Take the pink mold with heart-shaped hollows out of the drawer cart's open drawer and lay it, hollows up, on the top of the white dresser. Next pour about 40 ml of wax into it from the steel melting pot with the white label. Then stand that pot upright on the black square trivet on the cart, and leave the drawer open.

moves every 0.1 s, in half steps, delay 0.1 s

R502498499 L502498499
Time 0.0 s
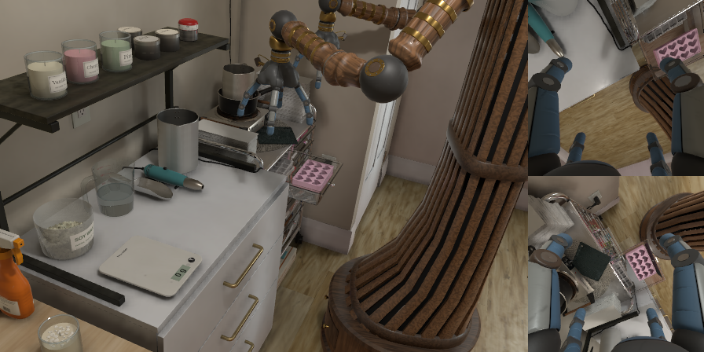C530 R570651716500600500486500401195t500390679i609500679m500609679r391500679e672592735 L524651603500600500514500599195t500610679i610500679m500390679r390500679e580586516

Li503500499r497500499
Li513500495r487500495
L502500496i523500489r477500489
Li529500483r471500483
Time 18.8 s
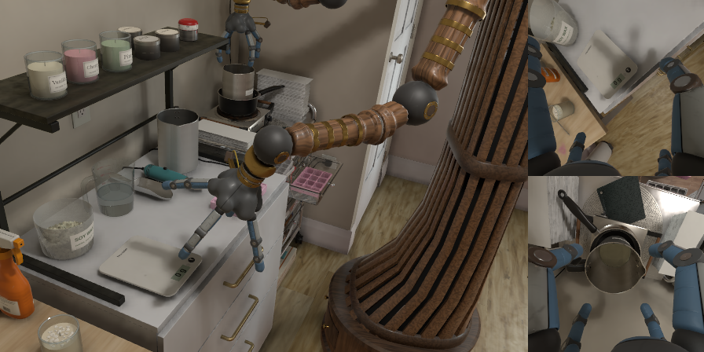C530 R488647746500600500417500444157t500411679i588500679m500588679r412500679e569566679 L486674479455589510540510591195t500610679i646500657m500391679r354500658e606603527

hold
R506496501 L502496503
L500496504
R506498501 L502496503
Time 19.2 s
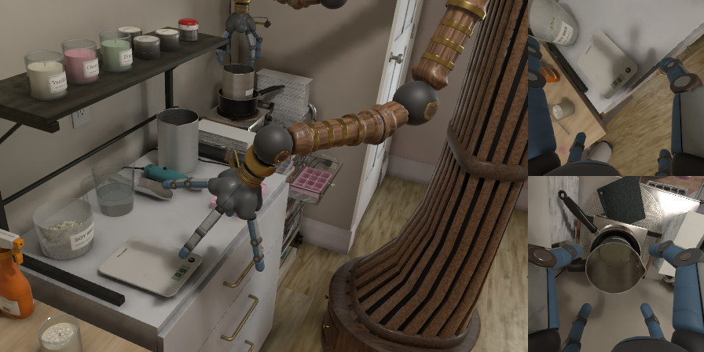C530 R488647746500600500417500444157t500411679i588500679m500588679r412500679e569566679 L486674479455589510540510591195t500610679i646500657m500391679r354500658e606604527

hold
hold
hold
hold
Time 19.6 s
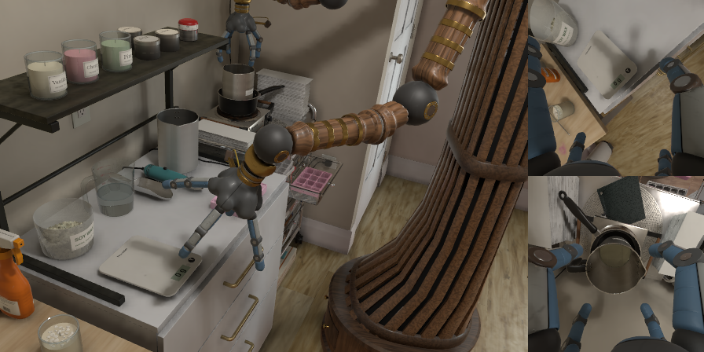C530 R489647746500600500417500444157t500411679i588500679m500588679r412500679e569566679 L486674479455589510540510591195t500610679i646500657m500391679r354500658e606604528

R503496501e494500506 L501496502e497506499
Re492508503 Le497516499
Re493516500 Le497524499
Re491520501 Le498528497
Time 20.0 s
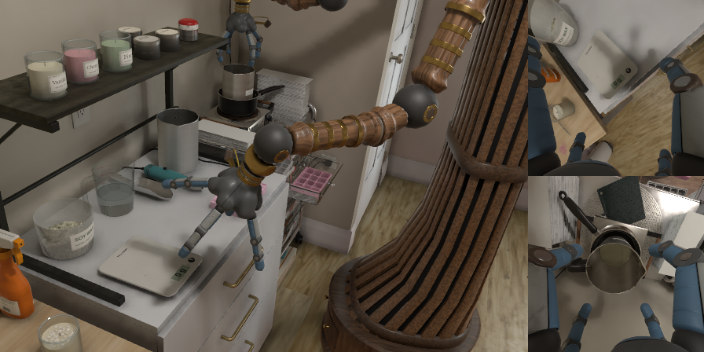C530 R489647746500600500417500444157t500411679i588500679m500588679r412500679e569568678 L485674480454588510539510591195t500610679i646500657m500391679r354500658e607606528

Re491522501 L503496501e496532498
Re491522501 Le496532498
Re492520503 Le494530499
R503500501e493514504 L501498502e494524499
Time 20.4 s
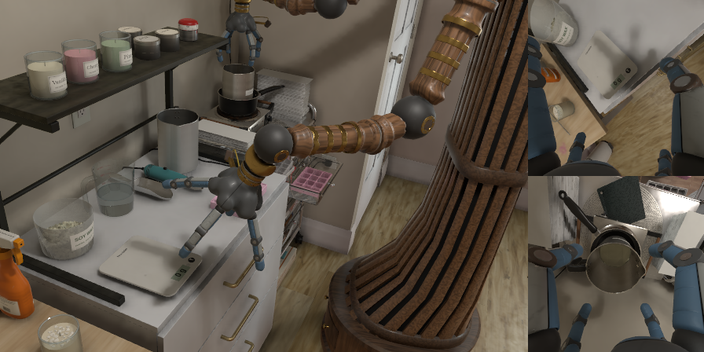C530 R488646746500600501417500444157t500411679i588500679m500588679r412500679e568574677 L486674480455589510539510591195t500610679i646500657m500391679r354500658e607613528

Re493508504 Le494514499
R504500502 L503498501
hold
hold
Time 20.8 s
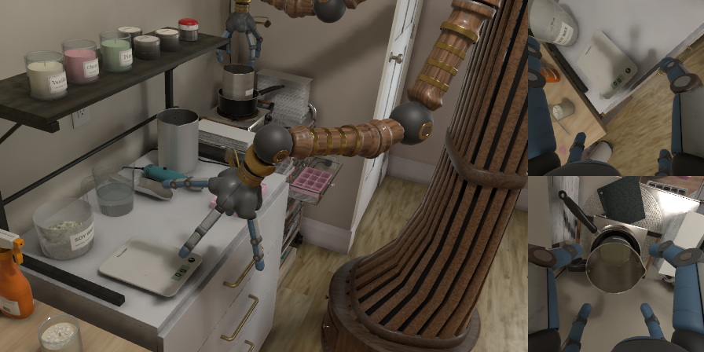C530 R489646746500600500417500444157t500411679i588500679m500588679r412500679e567577676 L486674480455589510540510591195t500610679i646500657m500391679r354500658e607617528

hold
R504516502
R503536505498502501500
R504556507
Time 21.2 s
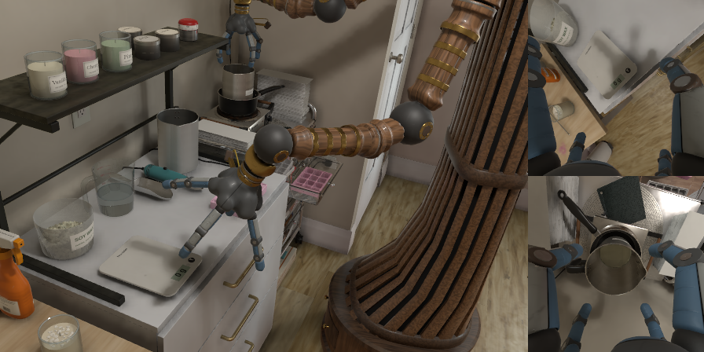C530 R489649746500600500417500444157t500411679i588500679m500588679r412500679e567577677 L486674479455589510540510591195t500610679i646500657m500391679r354500658e607617528

R504568507
R505572504
R504568502
R503558501
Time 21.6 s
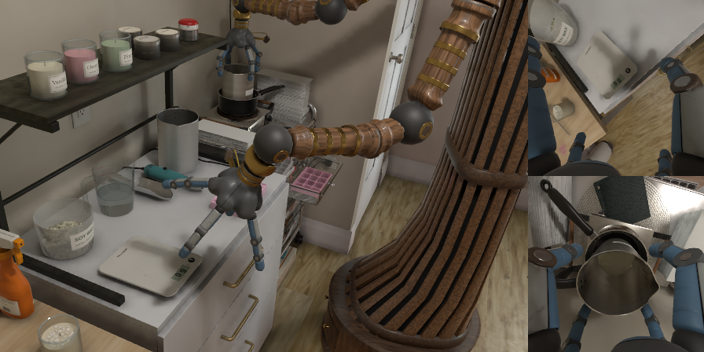C530 R489662747500600499417500444157t500411679i588500679m500588679r412500679e569580681 L486674480455589510540510591195t500610679i646500657m500391679r354500658e607617528

R503548501
R503534501
R504524500
R503512501
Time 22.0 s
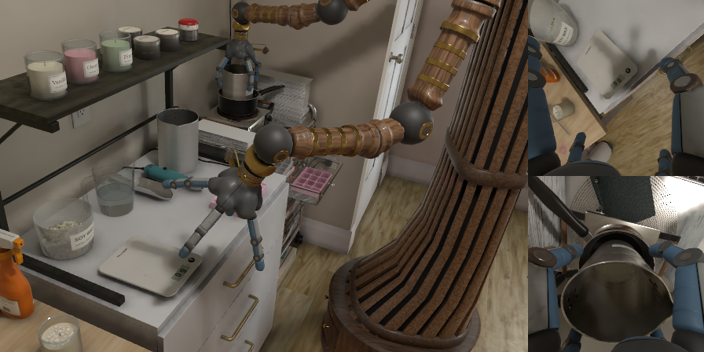C530 R489674747500600500417500444157t500411679i588500679m500588679r412500679e571581686 L486674480455589510540510591195t500610679i646500657m500391679r354500658e607617528

hold
hold
hold
Rt500505500i497500500m500497500r503500500
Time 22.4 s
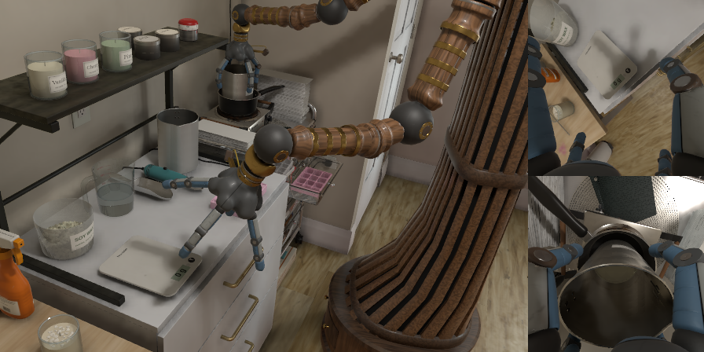C530 R489675747500600500417500444157t500411679i588500679m500588679r412500679e571581686 L486674480455589510540510591195t500610679i646500657m500391679r354500658e607617528

Rt500507500i494500500m500494500r506500500
hold
Rt500502500i494500500m500494500r506500500
Ri494500500m500494500r506500500
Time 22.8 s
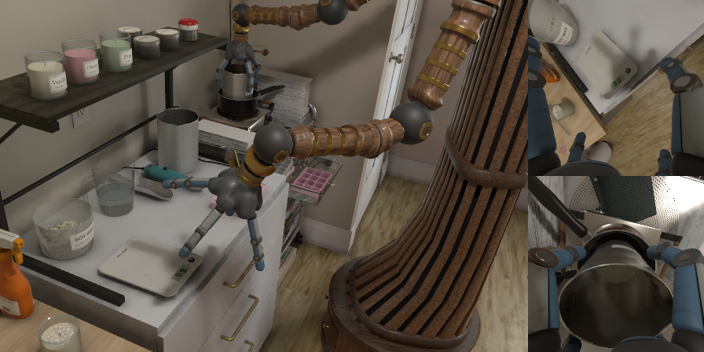C530 R489675747500600500417500444145t500418679i583500679m500583679r417500679e571581686 L486674480455589510540510591195t500610679i646500657m500391679r354500658e607617528

Rt500501500i494500500m500494500r506500500
Rt500502500i494500500m500494500r506500500
Rt500504500i494500500m500494500r506500500
Rt500504500i495500500m500495500r505500500
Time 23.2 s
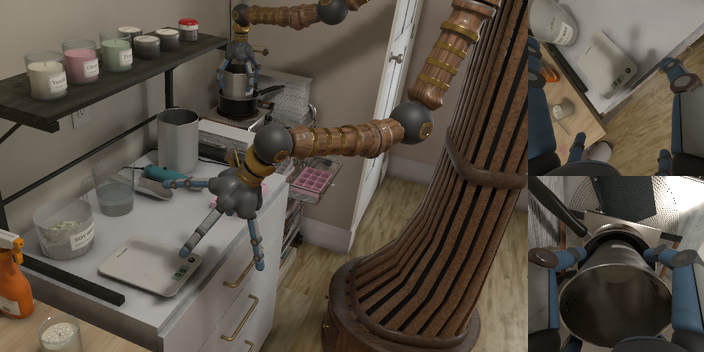C530 R489675747500600500417500444137t500419679i576500679m500576679r424500679e571581686 L486674480455589510540510591195t500610679i646500657m500391679r354500658e607617528

Rt500504500i495500500m500495500r505500500
Rt500504500i499500500m500500501r500500501
Rt500504500
Rt500505500
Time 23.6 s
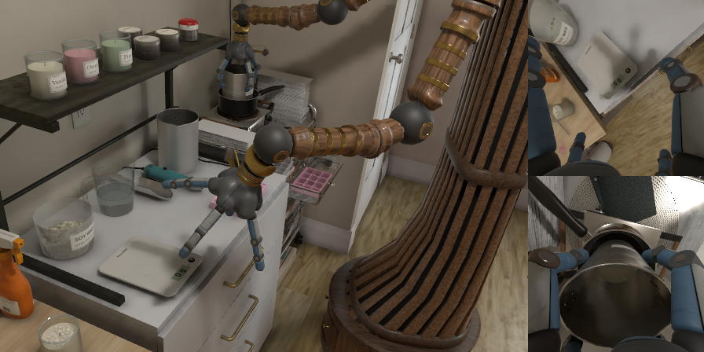C530 R489675747500600500417500444131t500424679i574500679m500575679r425500679e571581686 L486674480455589510540510591195t500610679i646500657m500391679r354500658e607617528

Rt500505500r500500499
Rt500501500i498500500m500499499r501500499
Rt500508500i486500499m500487499r513500499
Rt500516498i474500496m500474496r525500497
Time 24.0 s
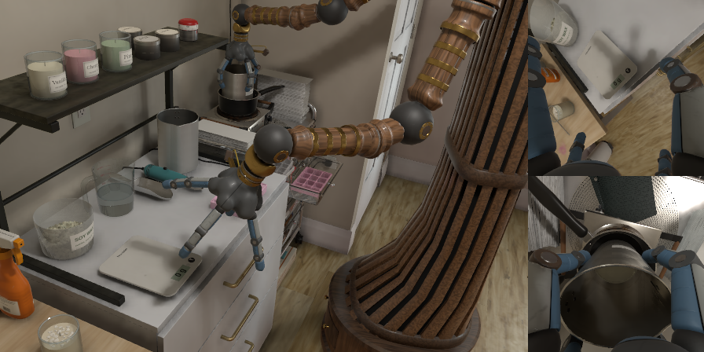C530 R489675747500600500417500444129t500427679i574500679m500575679r425500679e571581686 L486674480455589510540510591195t500610679i646500657m500391679r354500658e607617528

Rt500522496i467500494m500467494r533500495
hold
Rt500521497m500469495
hold
